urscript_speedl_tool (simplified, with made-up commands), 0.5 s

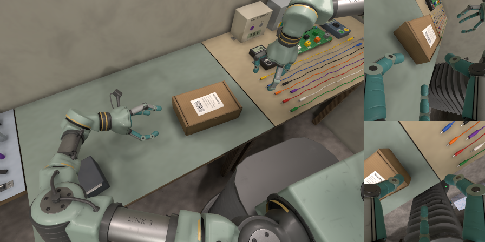R 316 563 532, 0 100 0, 78 0 -62, 88, tips 0 -52 147, 45 26 147, -45 26 146. L -98 635 399, 84 42 34, 39 -91 16, 88, tips 0 52 146, 45 -26 147, -45 -26 147. Base. Camera 763, 1 85 52, 100 -1 0

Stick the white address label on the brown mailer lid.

halt
